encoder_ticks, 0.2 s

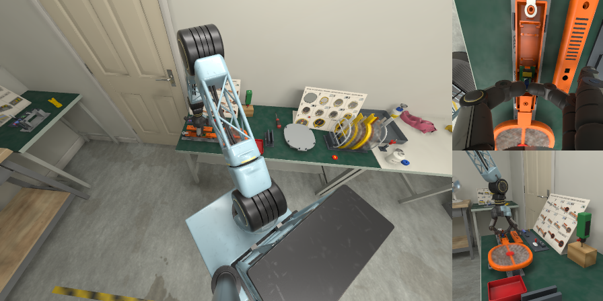R joints 7 48 -2 101 3 31 28, 729 -100 62, 0 0 -100, 77 -63 0, 2, tips 0 -15 158, 30 103 173, 0 10 160, -30 95 176. Torso joints 572. Camera 0 164 913, 47 -32 -82, -55 -83 0
2128,2598,2025,3195,2086,2398,2367,2,0,-15,158,30,103,173,0,10,160,-30,95,176,572

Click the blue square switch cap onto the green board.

2128,2600,2025,3194,2086,2396,2367,0,0,-11,156,30,105,172,0,5,158,-30,95,176,572
